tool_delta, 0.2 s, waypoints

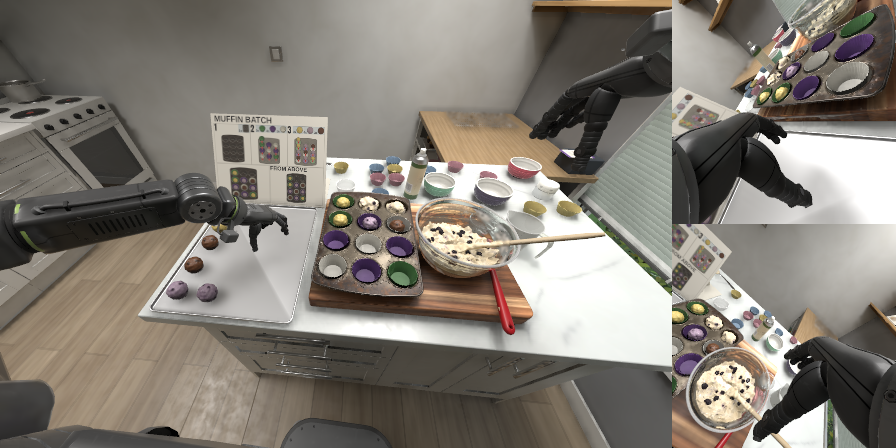R 320 147 310, 0 100 0, 11 0 99, 81, tips 13 -10 103, 18 89 104, 3 90 105, -11 90 102, -24 88 86. L -165 421 377, 1 100 2, -73 2 -68, 72, tips 13 4 105, 20 -81 106, 6 -81 105, -9 -34 56, -18 -33 50. Base. Camera 1439, 0 70 71, 100 0 0

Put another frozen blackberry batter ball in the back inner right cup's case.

R500500500500500500500 L487569500498500492500t500500500i500500500m500500500r500500500l500500500 B500500500
